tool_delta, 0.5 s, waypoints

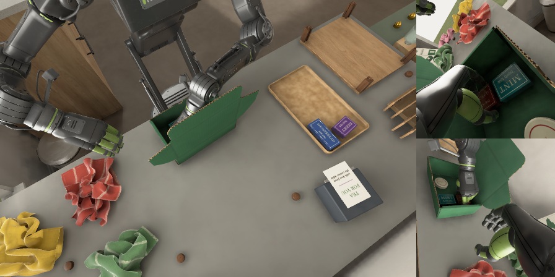R -313 567 245, 8 100 0, 98 -8 -19, 41, tips 15 19 124, 21 75 125, 4 75 125, -13 76 122, -27 78 109. L -116 718 305, 11 98 -14, 81 -1 58, 39, tips 15 -9 125, 15 -84 125, 6 -43 72, -10 -40 62, -21 -39 57. Base. Camera 741, -6 92 39, 100 6 0

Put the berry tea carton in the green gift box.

R500500500500500500499t500500500i500500500m500500500r500500500l500500500 L484513414495500474499t500500500i500500500m500500501r500500504l500500503 B500500500
